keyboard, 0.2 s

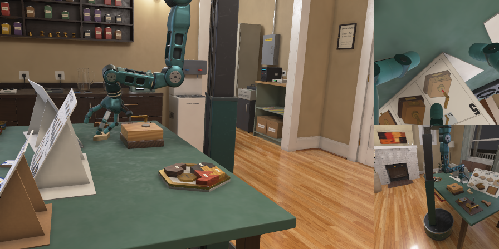R -367 303 1349, -44 89 -11, -65 -40 -64, 86, tips 0 -32 153, 44 26 153, -62 36 152. Base. Camera 386, 1 20 98, 100 -3 0

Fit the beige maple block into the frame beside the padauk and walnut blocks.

> a4 f4 w37 i4 q5 l4 x1
